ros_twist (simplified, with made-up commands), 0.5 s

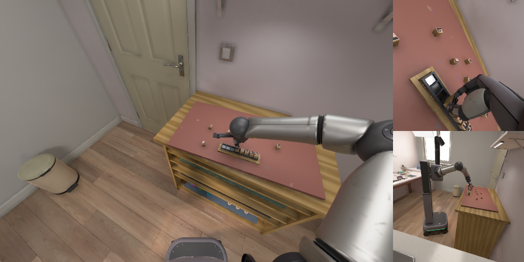R 500 -189 917, -20 -11 -97, 92 -37 -14, 7, tips 13 25 104, 13 52 105, 6 37 53, -8 36 47. Base. Head 0 48. Camera 130 -2 1432, 67 0 -74, 0 -100 0

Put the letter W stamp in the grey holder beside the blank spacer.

twist: {linear: {x: 0.003, y: -0.002, z: -0.002}, angular: {x: 0.09, y: -0.04, z: -0.02}}
gripper: {position: 0.000}
thumb: {thumb_x: 0.000, thumb_y: 0.000, thumb_z: 0.000}
index: {index_x: 0.000, index_y: 0.000, index_z: 0.000}
middle: {middle_x: 0.000, middle_y: 0.000, middle_z: 0.000}
ring: {ring_x: 0.000, ring_y: 0.000, ring_z: 0.000}
cmd_vel: {linear: {x: 0.000, y: 0.000}, angular: {z: 0.000}}
head: {pan: 0.00, tilt: 0.00}
